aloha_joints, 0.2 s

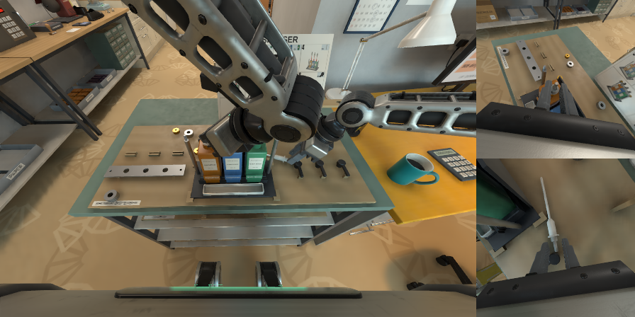R joints 94 56 -112 112 90 -51 -15, 429 -172 43, 14 34 -93, 93 -37 1, 26. L joints 133 -10 -122 111 102 -91 -24, 375 65 189, 47 62 -63, 80 -60 1, 16. Torso joints 389. Base. Head 0 52. Camera 115 0 435, 62 0 -79, 0 -100 0
[2.319, -0.183, -2.126, 1.934, 1.788, -1.593, -0.413, 0.15, 1.640, 0.980, -1.951, 1.956, 1.576, -0.887, -0.255, 0.23, 0.389, 0.000, 0.000, 0.000, 0.001, 0.908]

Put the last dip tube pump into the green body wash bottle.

[2.350, -0.129, -2.098, 1.931, 1.817, -1.593, -0.367, 0.15, 1.609, 0.955, -1.957, 1.935, 1.557, -0.864, -0.244, 0.23, 0.389, 0.000, 0.000, 0.000, 0.004, 0.907]
